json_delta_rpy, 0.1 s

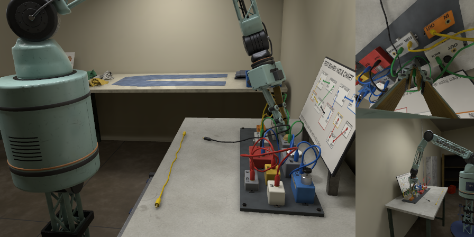R 281 -801 89, -27 -32 -91, 75 -66 1, 12. Base. Camera -886 -612 501, 93 18 -31, 17 -98 -5

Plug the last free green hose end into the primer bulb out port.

{"arm": {"grip": 0.00}}
